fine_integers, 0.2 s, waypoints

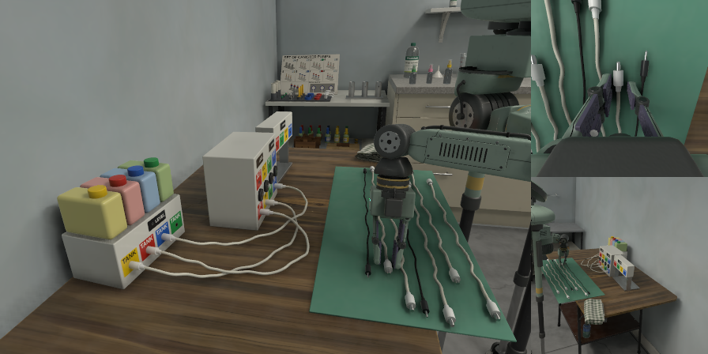R 515 174 777, 7 19 -98, 95 -32 0, 26. Base. Camera 824 793 1229, -8 -92 -37, -99 10 -4
51513,17406,77651,-24482,-17597,-2548,2566,0,0,0

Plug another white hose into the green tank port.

51513,17405,77651,-24491,-17594,-2555,0,-1,26,1
